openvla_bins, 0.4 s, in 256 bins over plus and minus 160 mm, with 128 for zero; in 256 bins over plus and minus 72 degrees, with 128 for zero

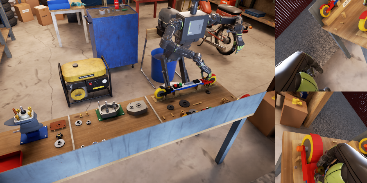R 599 -126 1716, -1 77 64, 96 18 -20, 15, tips 15 34 124, 21 63 125, 4 64 125, -13 58 122, -27 61 109. L 942 -391 1855, -2 77 63, -11 -63 77, 23, tips 15 -21 125, 15 -73 126, 6 -43 74, -10 -40 66, -21 -39 59. Base. Camera 1089, 1 -77 -64

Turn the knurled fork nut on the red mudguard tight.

129 128 128 128 149 146 2 128 129 128 128 127 127 128 128 128 128 128 128 128 128 128 128 128 128 128 128 128 60 128 128 128 128 128 128 128 128 128 128 128 128 128 128 128 128 128 128
